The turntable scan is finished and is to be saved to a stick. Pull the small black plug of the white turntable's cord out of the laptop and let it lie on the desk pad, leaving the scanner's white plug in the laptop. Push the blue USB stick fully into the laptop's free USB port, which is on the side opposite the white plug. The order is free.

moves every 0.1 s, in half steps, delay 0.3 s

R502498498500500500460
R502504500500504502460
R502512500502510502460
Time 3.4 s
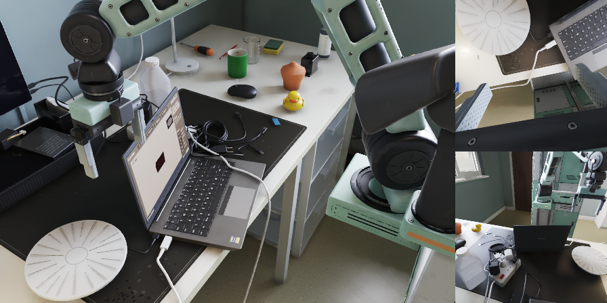C537 R452611396500600500552500585110e533525403

R504526502504518504500
R504538502505526507500
R505548507507534509460
R506554505507538509460
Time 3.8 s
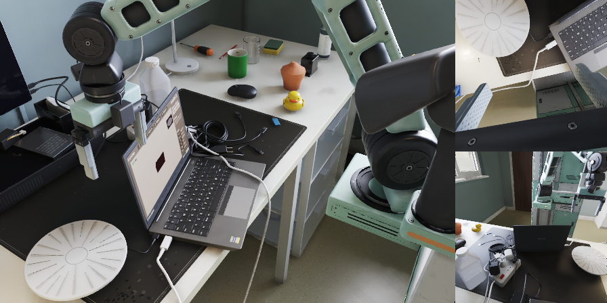C537 R452613396499600500556500583104e533525403

R505558507509538509472
R505556507509538507500
R507556507509540507500
R507556507511540507500
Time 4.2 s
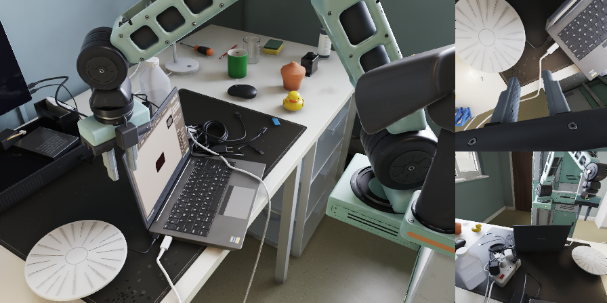C537 R453623398495600506573500568021e533526401

R507556507511538507500
R507556507512538505500
R507554509512540505500
R509556509512540503500
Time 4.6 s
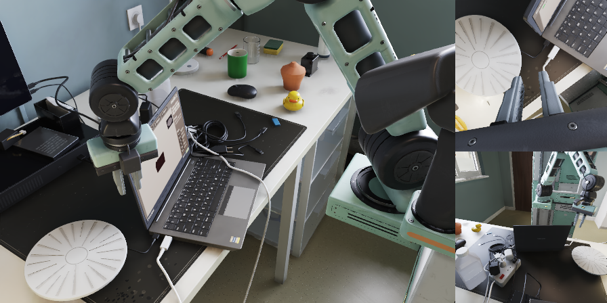C537 R454634399493599514589500546021e529528396

R509556507512540503500
R509556507512540503500
R509558507514540503500
R509556507514538501500
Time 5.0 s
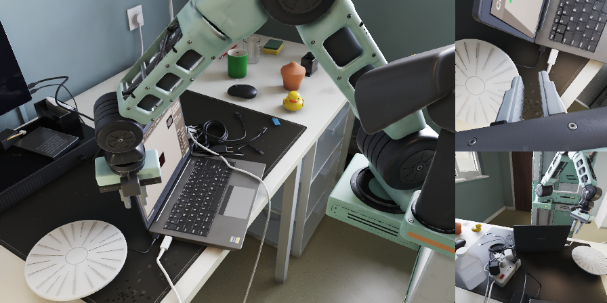C537 R456646401495597523598500521021e524532390

R509552507512536499500
R509548507510534499500
R510540505508528499500
R508528501506520499500
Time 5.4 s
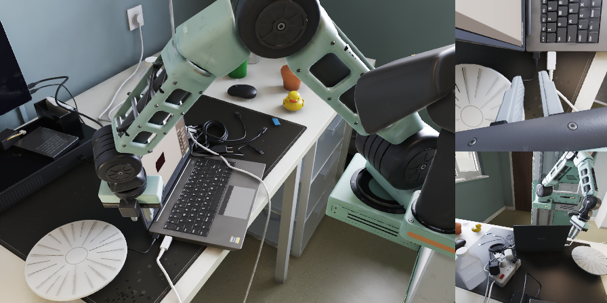C537 R457657402501595532600500495021e517539381

R506516501504512500500
R502506500502506500500
hold
hold
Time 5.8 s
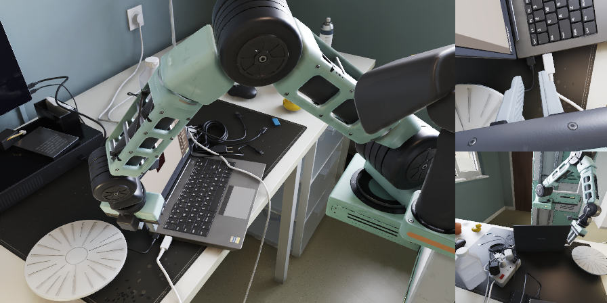C537 R459664403509593536597500477021e511547376

hold
hold
hold
R502496498
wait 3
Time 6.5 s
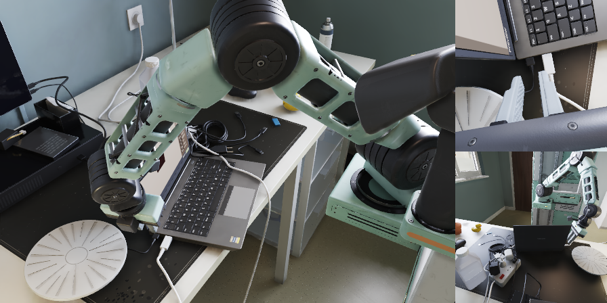C537 R459665403509593537597500476021e511548376

R504508504
R505522511
R504536516
R504542520
R504542518
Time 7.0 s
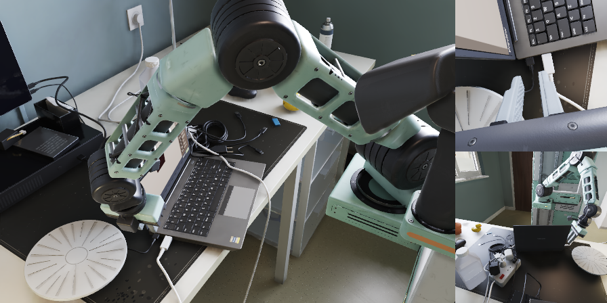C537 R459665403509593537597500476021e511548376

R505536515
R503530508
R504526504
R502524502
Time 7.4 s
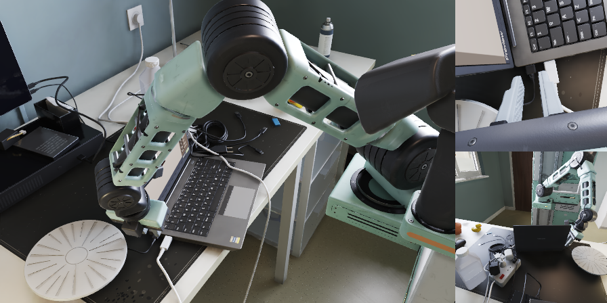C537 R459673407509593537597500476021e507552376

R502520502
R500514500
R500514502500500502479
hold
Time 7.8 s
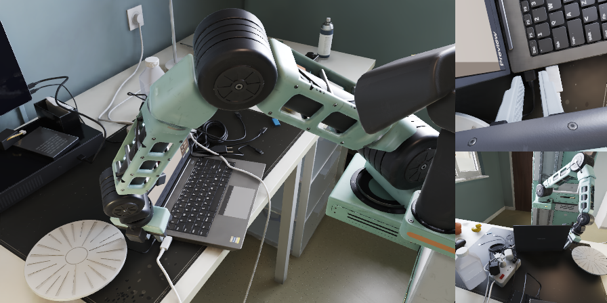C537 R460678408509593537597500476021e504556376

hold
R500512502500500502500
hold
hold
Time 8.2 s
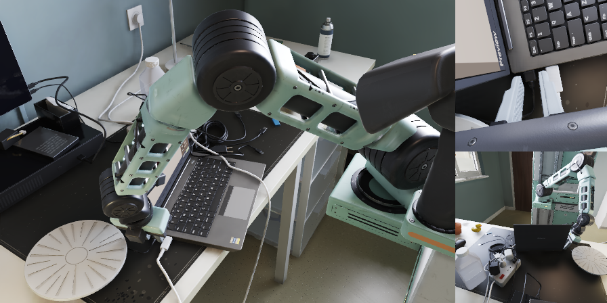C537 R460679408510593536597499476021e504556376

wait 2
R495502506
R495494506502500502518
R495490506
R500488502
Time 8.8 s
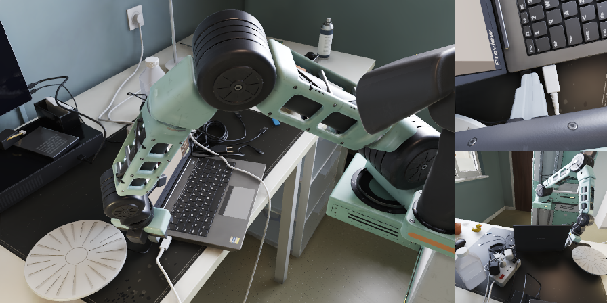C537 R460679408510593536597499476000e504556376

R502490498
hold
hold
hold
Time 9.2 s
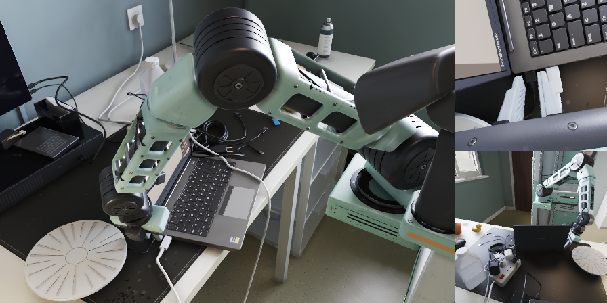C537 R460677409509593536597500476018e505555376

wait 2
R500504500
R500508500
R500512500
R500512498
R502510498
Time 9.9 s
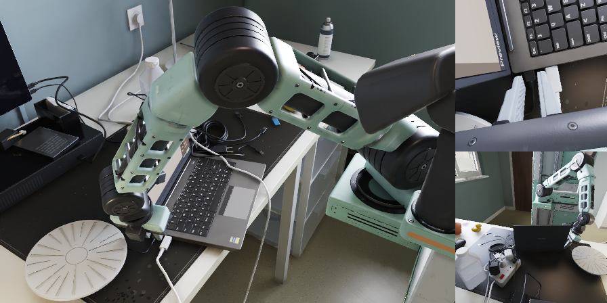C537 R460677409509593536597500476018e505555376

R502506498
hold
hold
hold
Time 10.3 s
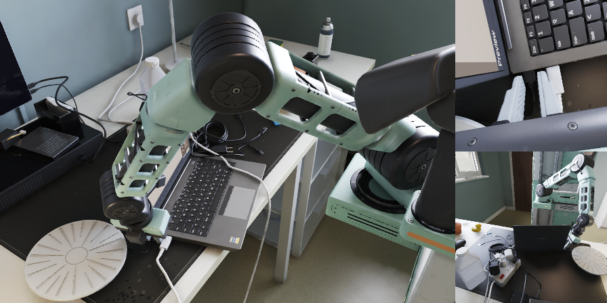C537 R460680409509593536597500476018e504557376

R500498500500500500482
hold
hold
hold
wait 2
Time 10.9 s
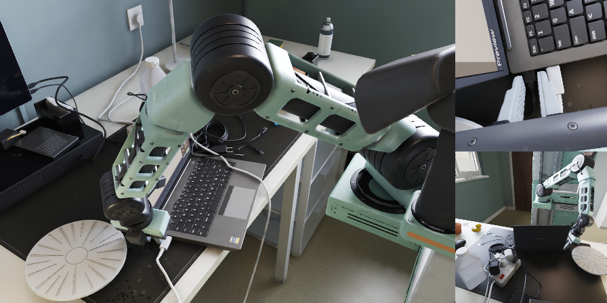C537 R459680409509593536597500476014e503557376

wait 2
R500500484
R495500469
R492502457
R492500461
R496502476
R498500484
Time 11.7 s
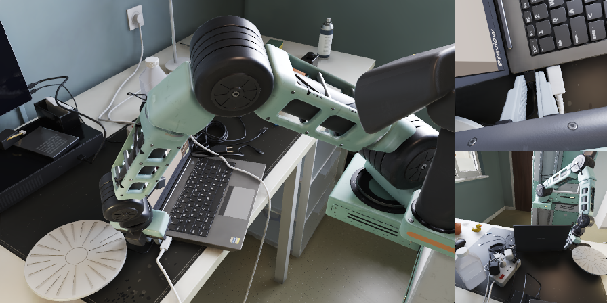C537 R459680407509593537597500476013e504558375

R499500492
hold
hold
hold
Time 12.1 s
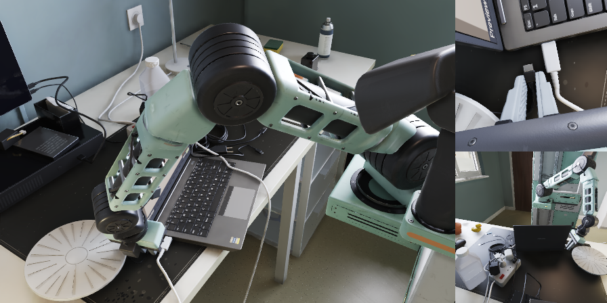C537 R458681401509593536597500476013e504559372

R502498500500500500510
R502498500500500500508
hold
hold
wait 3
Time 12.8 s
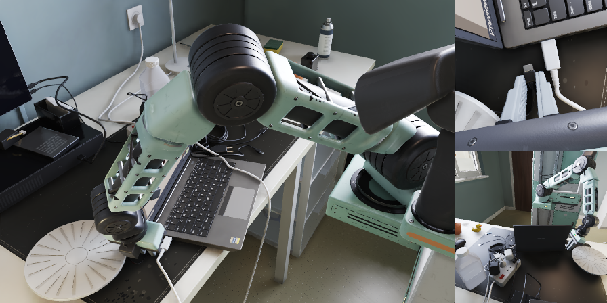C537 R458681401509593536597500476020e504559372

hold
R500480500e505486511
R502460500500500502500
R512432499498498502500
R530418501498494502500
R561420512498492500500
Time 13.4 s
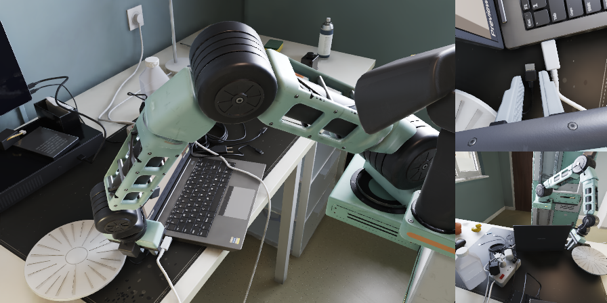C537 R457679401509593536597500476021e504558372

R588438525498492500500
R603454536498492500500
R604464542498490500516
R599470558498490500500
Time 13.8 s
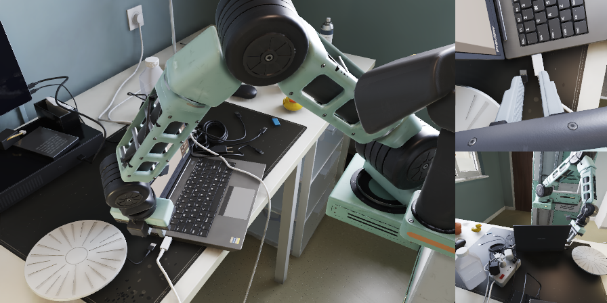C537 R465665402507593535598500480021e513546375

R592478571498492500500
R580486588498492500500
R571492597498492500500
R559498602498492500500
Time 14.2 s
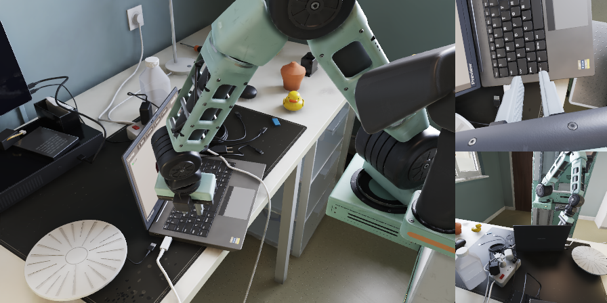C537 R485658412504594534599501486021e526532380

R554500608498492500500
R550502609498492500500
R548504611498492500500
R546504609498492500500
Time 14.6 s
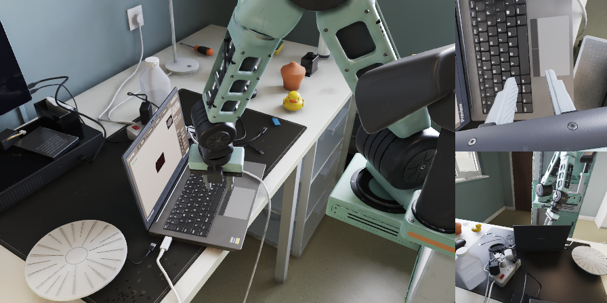C537 R498657431502595533600501492037e532527389

R548504609498492500500
R550502611498492500500
R548502611500492500500
R548502609500492500500
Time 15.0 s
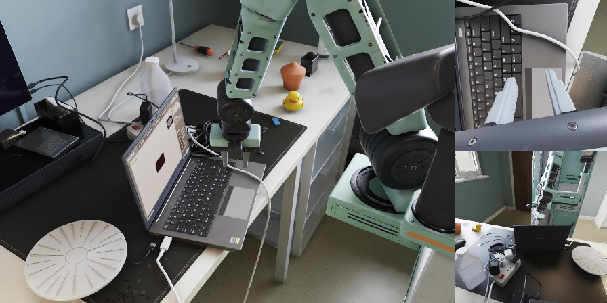C537 R507658452501595531600500497037e532526403

R548502609498492500500
R548502609498492500500
R550504611498492500500e560512604
R550504611498492500500
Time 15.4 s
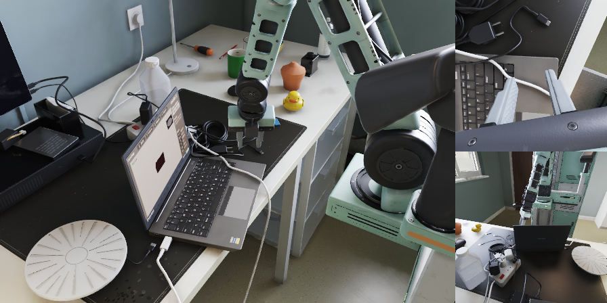C537 R517659474499595530600500503037e535526421

R550502611498494502500
R550502611498494502500
R550504609498492500500
R548508607498492500500
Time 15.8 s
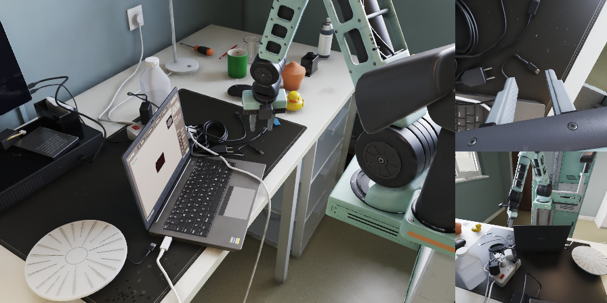C537 R524660493498596528600500508037e546529441

R546514605498492500500
R541528592500492500500
R533544575500492500500
R521558552500494500500
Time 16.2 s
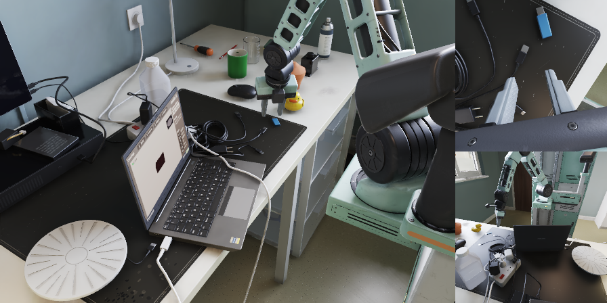C537 R535661517496597526599500514037e560534458

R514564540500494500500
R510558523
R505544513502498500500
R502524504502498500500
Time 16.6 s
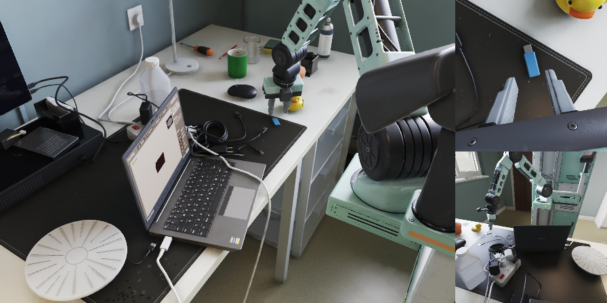C537 R541671532495597525598500519037e568544471

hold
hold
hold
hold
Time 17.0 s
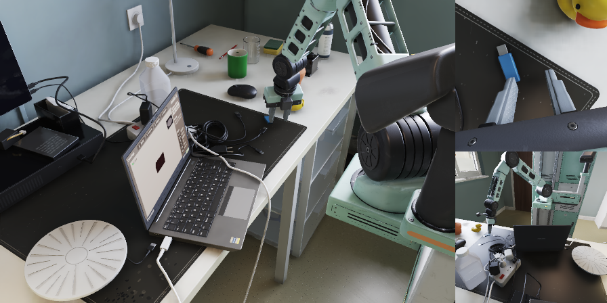C537 R542679534495597525598500520037e566551476

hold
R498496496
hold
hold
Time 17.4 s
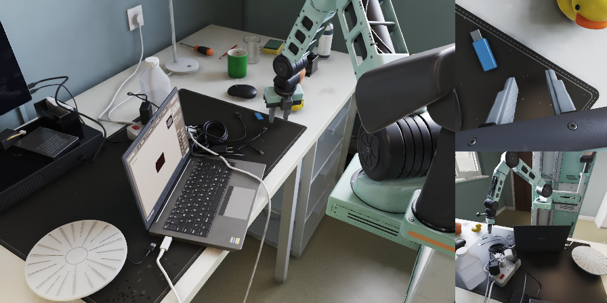C537 R542679534494597525598500521037e566552477

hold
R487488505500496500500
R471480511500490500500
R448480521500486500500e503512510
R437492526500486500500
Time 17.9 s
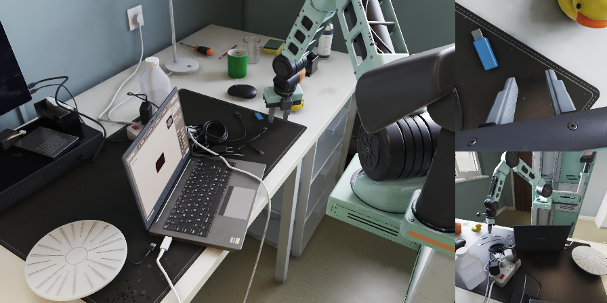C537 R541679534494597525598500521037e566551476

R443504525500488500500
R458508518502488500500
R479506508
R492502501
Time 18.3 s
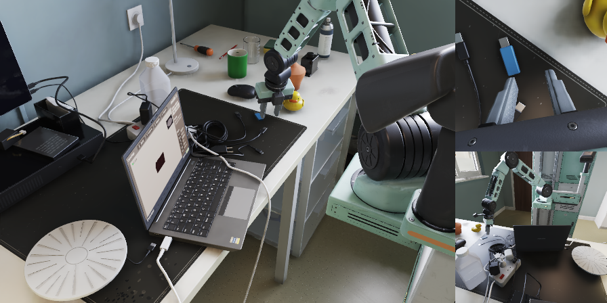C537 R534676537493597524596500527037e566553478

hold
hold
R500504496
R501510494
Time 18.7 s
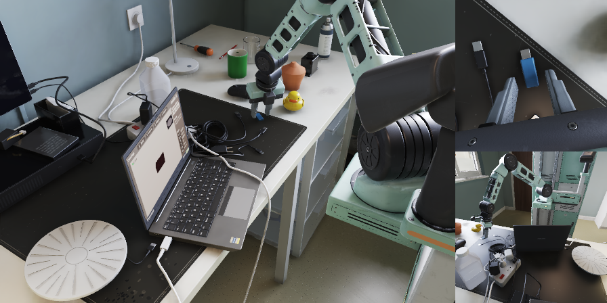C537 R527678541491597524594500533037e564557480

R501514494498502500500
R500510496
hold
hold
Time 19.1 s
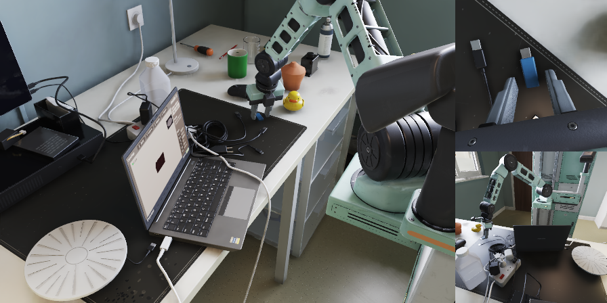C537 R527680540491597524594500533037e564557480

R502498498
R502498498500500500462
hold
hold
hold
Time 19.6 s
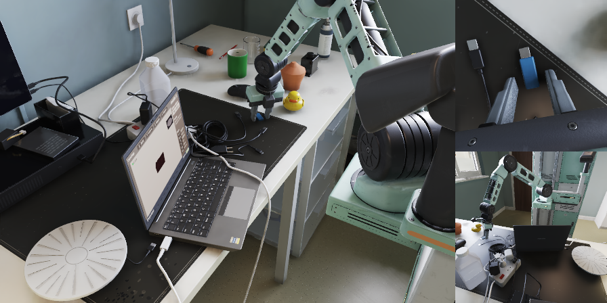C537 R527681540492597524595500532037e563559481

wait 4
R498484496502494500500
R497468492502486500500
R493448485500476500500
R490438479500470500500
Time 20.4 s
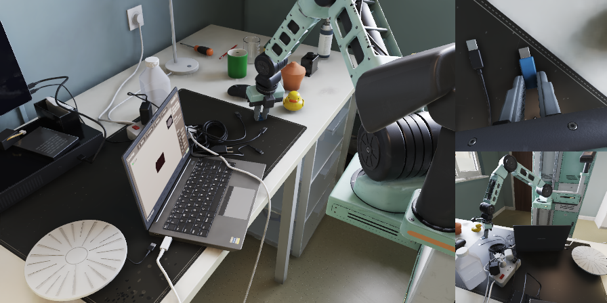C537 R527681540492597524595500532016e563559481

R487432469500464500500
R484436460500460500500
R485454466500458500500
R488472475500458500500
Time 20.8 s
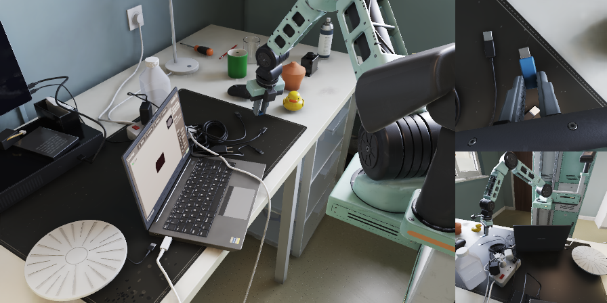C537 R526673538489597523589500545016e568554478

R490482479500458500500
R492486479500460500500e541510508
R492486479500460500500
R492486479500460500500
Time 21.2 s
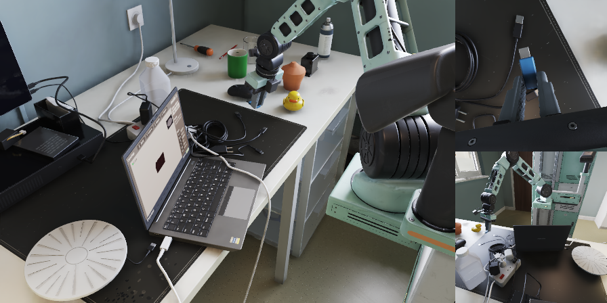C537 R523664532483597519574500568016e576549475

R490486479500460500500
R490488477500460500500
R492488477500458500500
R490488475500458500500
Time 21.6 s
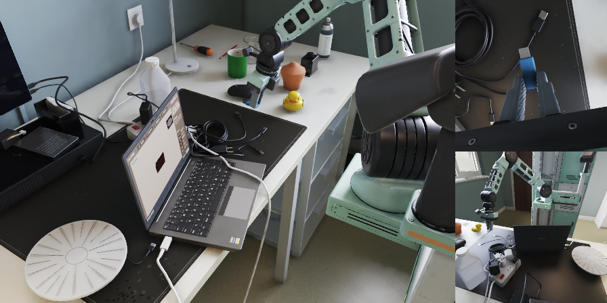C537 R522661529479597514552500585016e583550477

R492490475500458500500
R490490475500460500500
R491490473500460500500
R491490473500460500500
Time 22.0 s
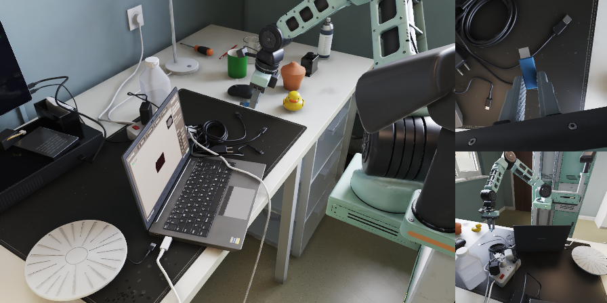C537 R520659524476597507527500596016e589552478

R491492471500460500500e519520512
R489492471500458500500
R491494471500458500500
R491494471500458500500
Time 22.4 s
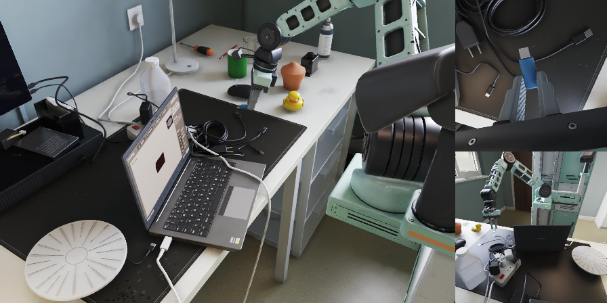C537 R518658520475597500500499600016e592555479

R491494471500460500500
R489494471500460500500
R491494471500460500500
R491494471500460500500
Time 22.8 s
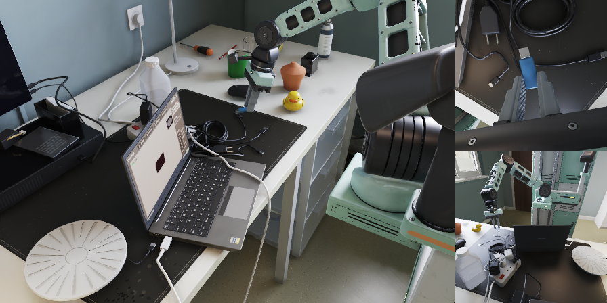C537 R516657515476597493471499596016e595558481

R493494471500460500500
R491494471500458500500
R491494473500458500500
R491494473500458500500e495520512
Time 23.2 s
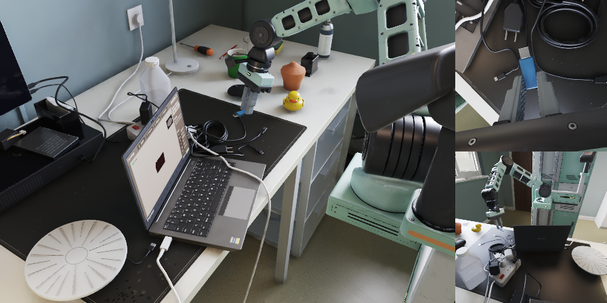C537 R514656509479597487447500585016e595561483

R493494473500460500500
R495494473500460500500
R493494471500460500500
R493494471500460500500
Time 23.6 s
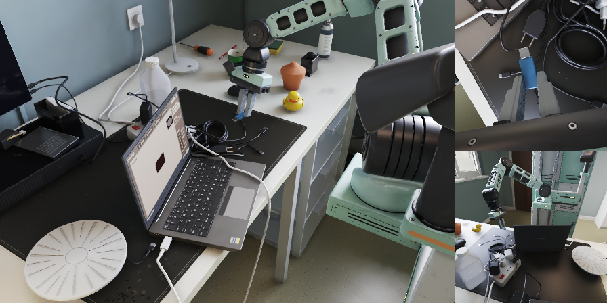C537 R512656505482597482427499569016e594563484

R492494475500462500500
R494496477500466500500
R496496484500474500500
R497496486500482498500
